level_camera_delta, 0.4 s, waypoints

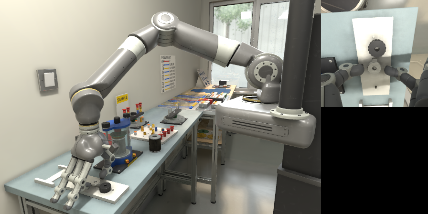R -225 384 595, 0 100 0, -49 0 -87, 44, tips 0 -35 158, 30 122 159, 0 32 160, -30 121 160. Base. Camera 1257, -1 22 98, 100 3 0

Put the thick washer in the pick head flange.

R500500500500501500487t500507500i500502498m500493500r500502497 B500500500
